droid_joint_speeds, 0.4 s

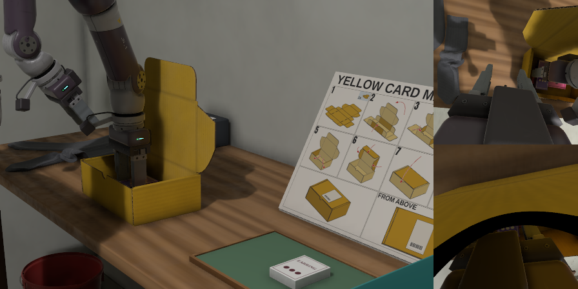R joints -33 68 18 62 0 32 33, 461 75 29, 0 0 -100, 0 -100 0, 60. L joints 9 21 52 109 -7 -38 -1, 434 228 142, 59 1 -81, 1 -100 -1, 56. Torso joints 809. Base. Camera -161 -1139 475, 55 79 -26, 82 -57 -1

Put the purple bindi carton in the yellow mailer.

[0.01, -0.43, 0.04, 0.30, 0.00, 0.08, -0.01, 0.36, 0.00, -0.01, 0.00, 0.01, 0.00, -0.01, 0.00, 0.40, 0.000, 0.000, 0.000, 0.000]
